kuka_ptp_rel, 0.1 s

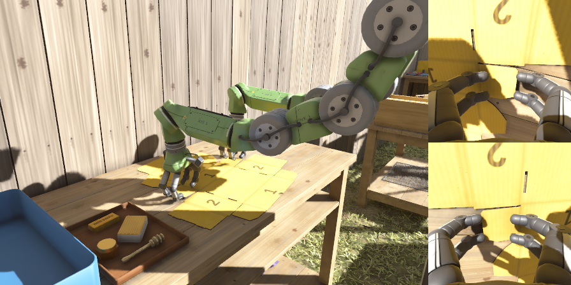R joints -1 22 32 41 151 116 53, 611 -149 11, 0 17 -99, 0 99 17, 42, tips 18 -34 132, 18 24 129, -18 25 129, -18 -33 131. L joints 1 22 29 45 50 -118 -50, 609 166 12, 0 -17 -99, 0 99 -17, 42, tips 18 34 131, 18 -25 129, -18 -24 129, -18 33 131. Torso joints 711. Base. Camera 30 887 480, 51 -80 -32, -84 -54 0

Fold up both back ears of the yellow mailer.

R: PTP_REL {A1 -0.01, A2 -0.85, A3 1.63, A4 0.76, A5 -0.29, A6 1.91, A7 -0.66}
R: GRIP(27.5)
R: SET_index({index_x 0.0, index_y 2.4, index_z 1.1})
R: SET_middle({middle_x 0.0, middle_y 1.4, middle_z 1.1})
R: SET_ring({ring_x 0.0, ring_y -2.1, ring_z 0.7})
L: PTP_REL {A1 -0.06, A2 -0.34, A3 0.53, A4 1.63, A5 1.84, A6 -2.20, A7 1.78}
L: GRIP(38.8)
L: SET_index({index_x 0.0, index_y -2.1, index_z 1.0})
L: SET_middle({middle_x 0.0, middle_y -0.9, middle_z 0.0})
L: SET_ring({ring_x 0.0, ring_y 1.9, ring_z 0.0})
SET_torso({t1 -2.7})
